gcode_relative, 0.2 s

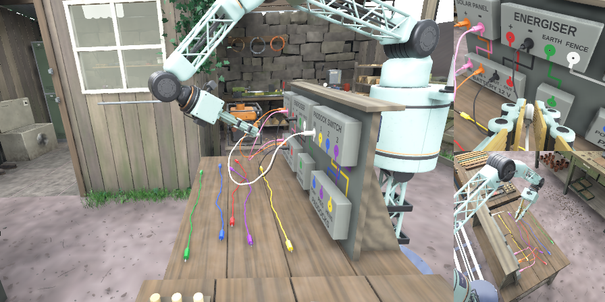R 694 229 269, -77 -38 -51, -44 90 -1, 13. Camera 757 1141 494, 2 -95 -32, -100 -1 -4

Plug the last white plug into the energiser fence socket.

G91 G1 X-31.9 Y1.5 Z17.1 A-0.2 B0.0 C-11.4 S0.0
